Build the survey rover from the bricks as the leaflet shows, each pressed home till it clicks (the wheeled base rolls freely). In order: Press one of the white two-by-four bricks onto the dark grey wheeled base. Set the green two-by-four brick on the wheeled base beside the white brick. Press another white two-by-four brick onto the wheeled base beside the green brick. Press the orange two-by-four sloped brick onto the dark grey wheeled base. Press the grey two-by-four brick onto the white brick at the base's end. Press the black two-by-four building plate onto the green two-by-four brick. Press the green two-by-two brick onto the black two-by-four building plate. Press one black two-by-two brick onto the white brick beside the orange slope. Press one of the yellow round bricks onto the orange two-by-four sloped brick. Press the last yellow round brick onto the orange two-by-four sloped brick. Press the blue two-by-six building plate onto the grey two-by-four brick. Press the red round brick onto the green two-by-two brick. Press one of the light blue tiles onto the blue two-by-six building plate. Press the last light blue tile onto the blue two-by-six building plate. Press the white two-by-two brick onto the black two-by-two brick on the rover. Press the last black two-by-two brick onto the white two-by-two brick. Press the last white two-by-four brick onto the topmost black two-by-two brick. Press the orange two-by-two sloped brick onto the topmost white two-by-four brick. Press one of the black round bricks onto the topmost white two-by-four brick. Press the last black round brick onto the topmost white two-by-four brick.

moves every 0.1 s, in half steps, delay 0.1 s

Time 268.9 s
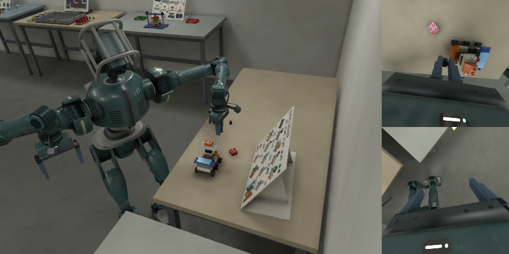C535 R376678448501600500419500442110e312653473 L517713535500600501449500414014e526663609

L479490448498486501500
L492512473498494501500
L498516492
hold
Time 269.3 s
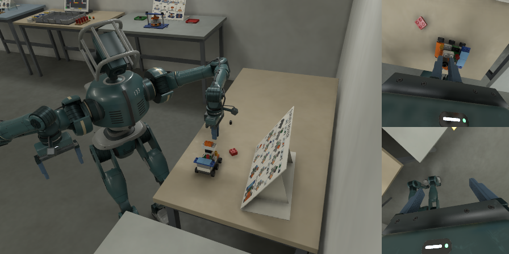C535 R376678448501600500419500442110e312653473 L513710523500600500459500409014e526659597

hold
hold
L502512499
L502522499
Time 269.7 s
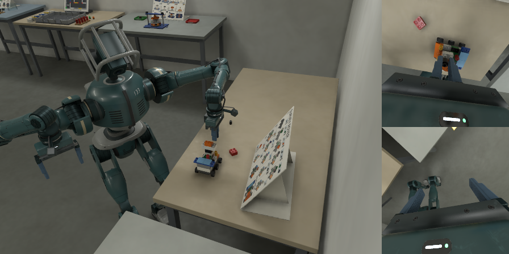C535 R376678448501600500419500442110e312653473 L513711522500600500459500409014e526659596

L500524500
L498518501
L498510501
L498506501
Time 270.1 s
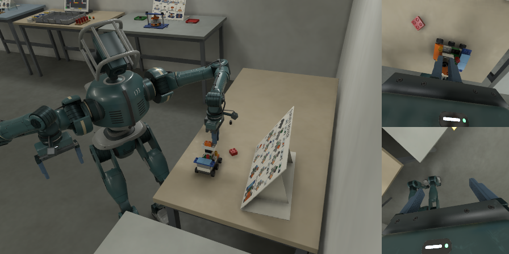C535 R376678448501600500419500442110e312653473 L513715522500600500459500409014e526661596

L500504500
L500504500
L500506500
L500506500
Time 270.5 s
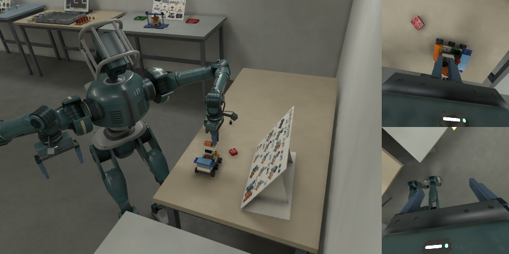C535 R376678448501600500419500442110e312653473 L512716522500600500459500409014e526661596

hold
hold
L501506502
L501510502
L500514500
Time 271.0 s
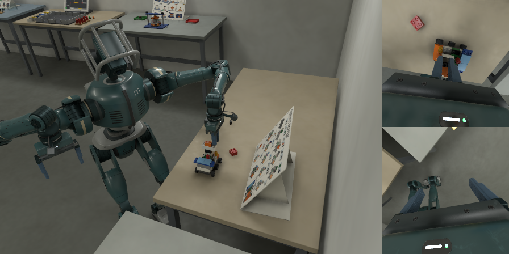C535 R376678448501600500419500442110e312653473 L512717522500600500459500409014e526662596

L500514500
L500514500
hold
L501510502
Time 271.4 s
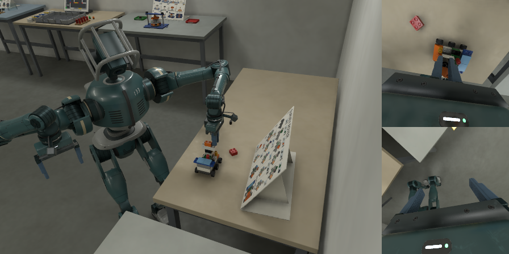C535 R376678448501600500419500442110e312653473 L512717522500600500459500409014e526662596

L501506502
L501504502
L500502500
hold
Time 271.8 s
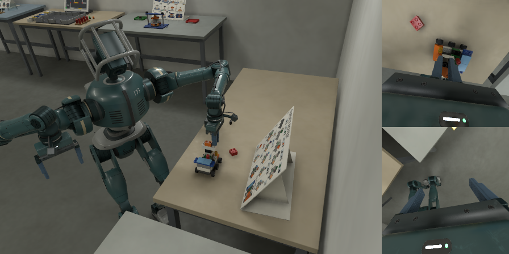C535 R376678448501600500419500442110e312653473 L513717522500600500459500409014e526662596

hold
hold
L500502500500500500512
hold
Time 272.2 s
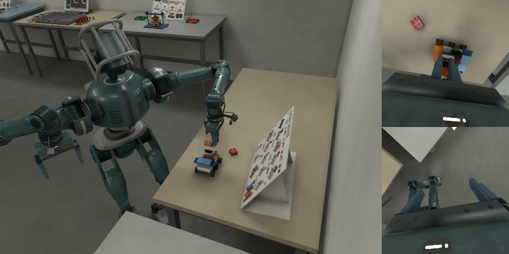C535 R376678448501600500419500442110e312653473 L513717522500600500459500409014e526662596

hold
hold
L500498500
L500486500e497488499
L500468500e496482502
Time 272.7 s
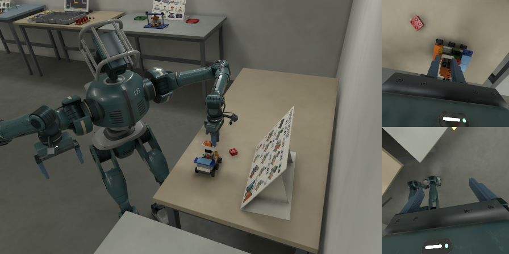C535 R376678448501600500419500442110e312653473 L513717523500600500459500409026e526662596

L500440504e495476503
L504420513
L515448546498502496500
L525496581497504493504
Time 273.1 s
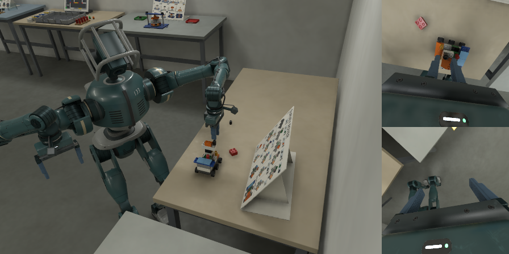C535 R376678448501600500419500442110e312653473 L513706524500600500459500409026e525658598

L530530601498506492500
L531540603497508493500
L530542601497508493500
L530542601497506493500
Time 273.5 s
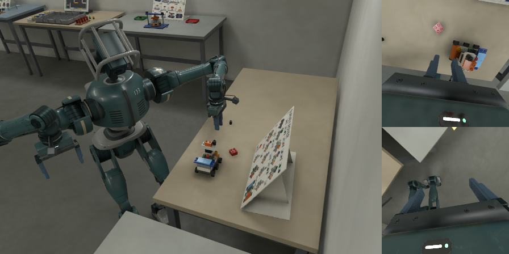C535 R376678448501600500419501442110e312653473 L519709543505600497455500410030e524665618

L532542600498506492500
L532544600498506492500
L531542598497506493500
L530542601496506491500e420564593
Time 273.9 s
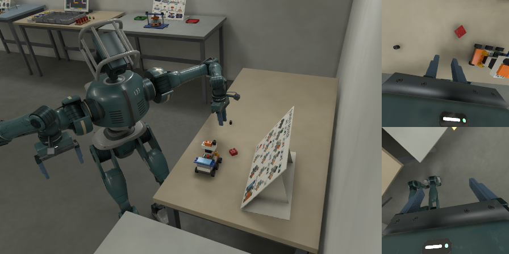C535 R376678448501600500419501442110e312653473 L525718564511599494451500413030e515677641

L530542601496506491500
L531542598497506493500
L532542600497506493500
L531542598496506491500e403540553
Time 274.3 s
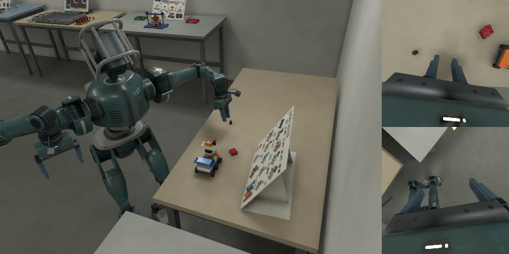C535 R376678448501600500419501442110e312653473 L532727585516598490447500415030e497689659

L529546593497506493500e412536540
L524550579497504495500e427526528
L516548552500502496500e454514515
L508540525
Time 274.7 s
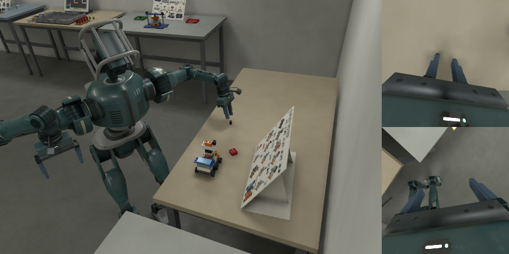C535 R376678448501600500419501442110e312653473 L538737604520597486444500417030e478696668

L503522505499502498500
L501508502
L500500500500500500500
hold
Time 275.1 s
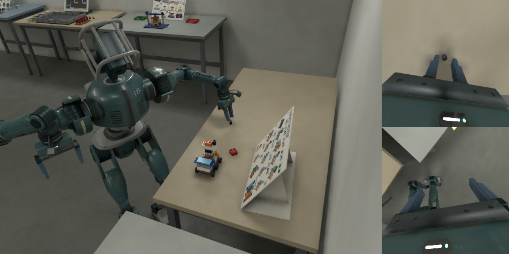C535 R376678448501600500419500442110e312653473 L539742608521597485443500418030e475697669

L500502500
L500514500
L501526502
L503530501
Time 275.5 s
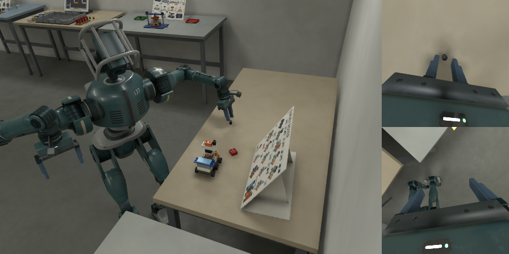C535 R376678448501600500419500442110e312653473 L539743608521597486443500418030e475697669

L501528502
L500516500
hold
L500500500
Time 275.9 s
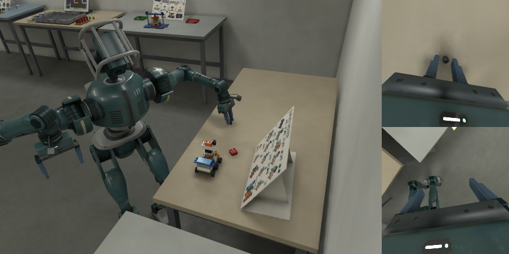C535 R376678448501600500419500442110e312653473 L539748608521597486443500418030e475697669

L500500500500500500470
hold
hold
hold
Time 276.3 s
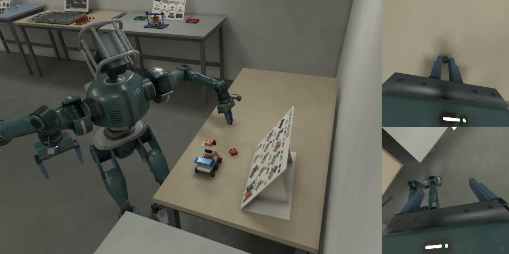C535 R376678448501600500419500442110e312653473 L539749608521597486443500418015e475697669

hold
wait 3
L498486496e501506497
L495470489e505504497
L483456464500504500500e518496496
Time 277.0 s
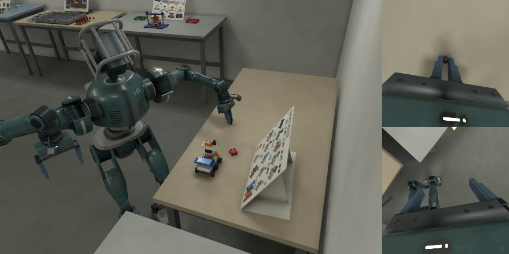C535 R376678448501600500419500442110e312653473 L539748608521597486443500418014e475697669

L470450437500508500500e535490490
L460450417500510500500e551486482
L455454411501512502500e565482473
L453456407501512502500e576478464
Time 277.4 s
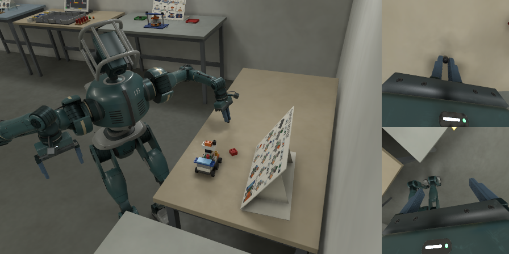C535 R376678448501600500419500442110e312653473 L533738596521597485440501420014e481696667

L454456404498512501500e580472458
L453456405498512501500e583464447
L453456407498512501500e584454435
L453456407500512500500e585442428
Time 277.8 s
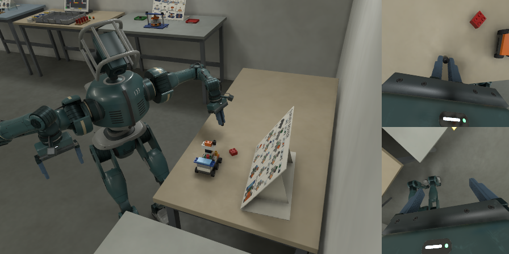C535 R376678448501600500419500442110e312653473 L524728576519597483433501426014e498690658

L453458407500512500500
L453456405498512501500
L455456406498510501500
L455456406498510501500e548426395
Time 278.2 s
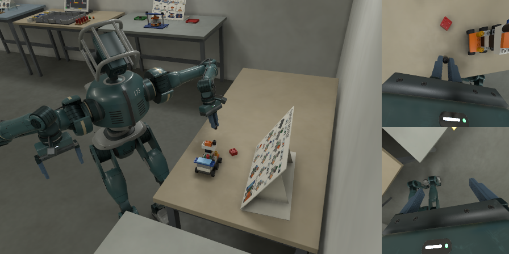C535 R376678448501600500419500442110e312653473 L514719556518597482427501432014e515677640

L453458407500512500500
L457458410500512500500
L460468417498510501500
L472490440498508501500
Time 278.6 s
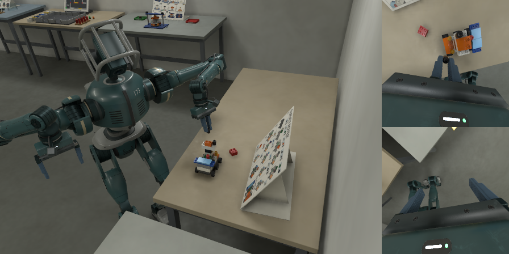C535 R376678448501600500419500442110e312653473 L504710537517597481422501438014e524661617

L483512468
L495514489
L499506498
hold
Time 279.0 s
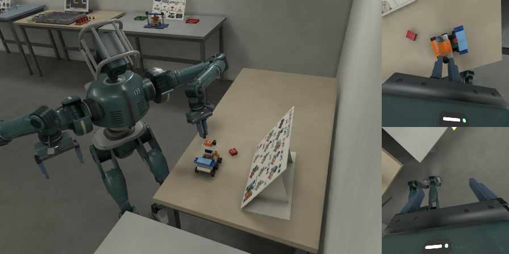C535 R376678448501600500419500442110e312653473 L500710528516597480420500441014e525658607

hold
L500512500
L499522503
L501524502
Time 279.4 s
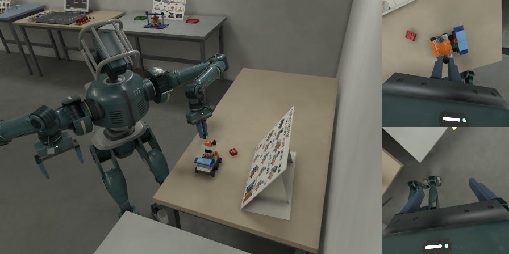C535 R376678448501600500419500442110e312653473 L500712528516597479419500441014e525658607

L502518499
L502512499
hold
L500504500
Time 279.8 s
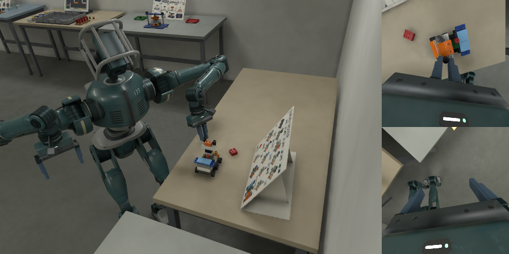C535 R376678448501600500419500442110e312653473 L500715528516597479419500441014e525660607

L500504500
L500506500
L500506500
hold
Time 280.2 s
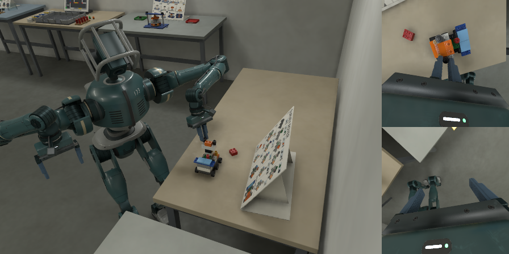C535 R376678448501600500419500442110e312653473 L500716528516597479419500441014e525660607

hold
L500506500
L500510500
L502512499
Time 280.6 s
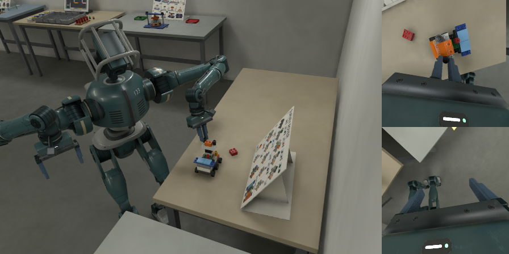C535 R376678448501600500419500442110e312653473 L500716528516597479419500441014e525660607

L503512501501500502500
L503512501
hold
L501508502
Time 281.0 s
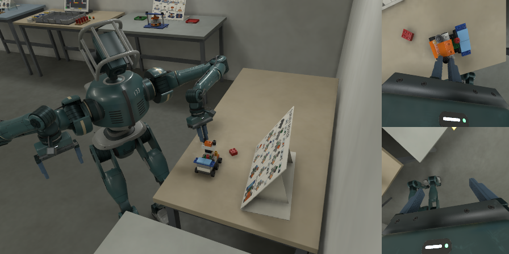C535 R376678448501600500419500442110e312653473 L500717528515596479419500441014e525661607

L501504502
hold
L500502500
hold
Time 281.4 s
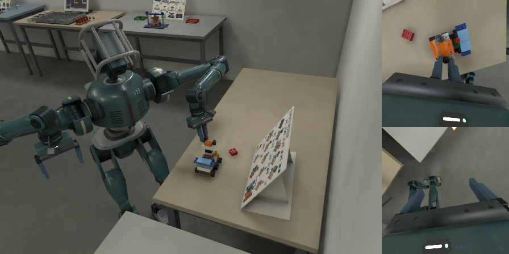C535 R376678448501600500419500442110e312653473 L500717528515597479419500441014e525661607

hold
hold
L501502502500500500510
L501502502500500500506
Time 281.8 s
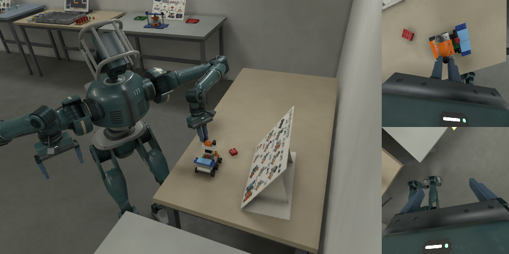C535 R376678448501600500419500442110e312653473 L500717528515597479419500441014e525661607

hold
hold
L500498500
L500486500e496484500
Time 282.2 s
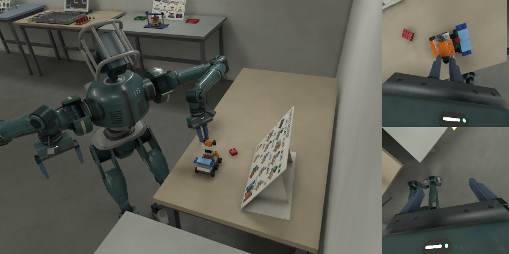C535 R376678448501600500419500442110e312653473 L500717528515597479419500441020e525661607

L500468500e496484500
L503440505e494480510
L508422516
L522432545
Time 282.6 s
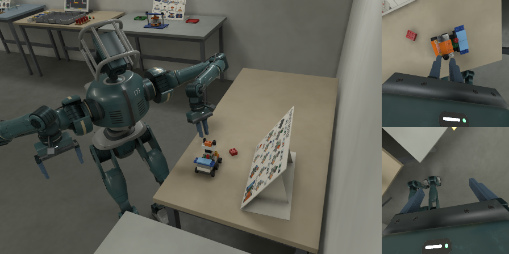C535 R376678448501600500419500442110e312653473 L501708529515597479419500441020e525658608

L535458578500500500540
L545480598500500500540
L546490602502500499540
L545492598502500499540
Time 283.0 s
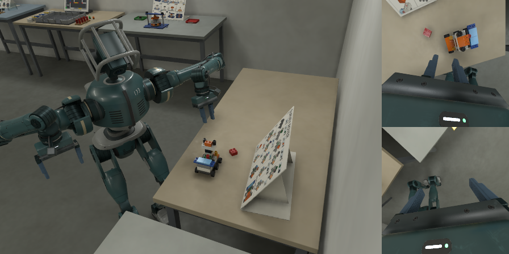C535 R376678448501600500419500442110e312653473 L508700546515597479419499441040e522663624

L542492593502500499540
L533496573500500500540
L521498548500500500538
L511498523
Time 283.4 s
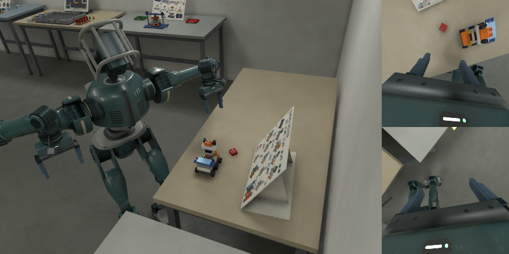C535 R376678448501600500419501442110e312653473 L516698563515596478419499441076e514676642

hold
hold
hold
L500502500
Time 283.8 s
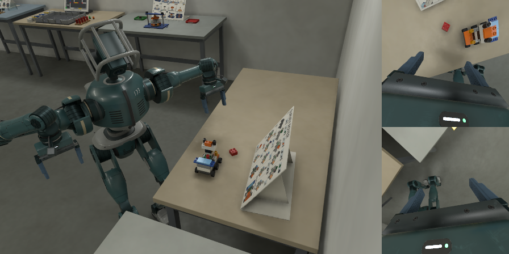C535 R376678448501600500419500442110e312653473 L517698565515597479419500441100e513678644

hold
hold
hold
hold
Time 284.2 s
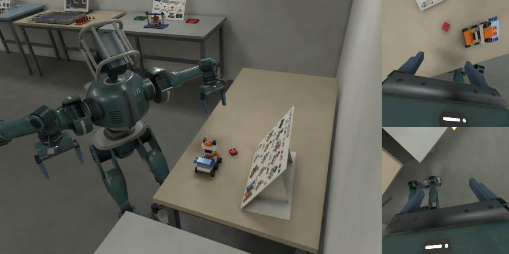C535 R376678448501600500419500442110e312653473 L517698565515597479419500441100e513678644

hold
hold
hold
hold
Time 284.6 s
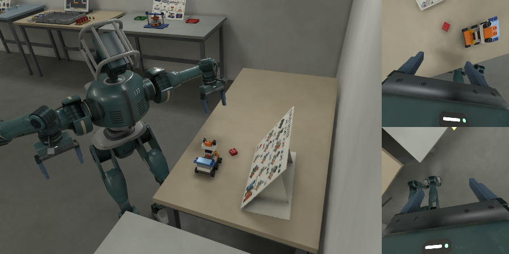C535 R376678448501600500419500442110e312653473 L517698565515597479419500441100e513678644

done
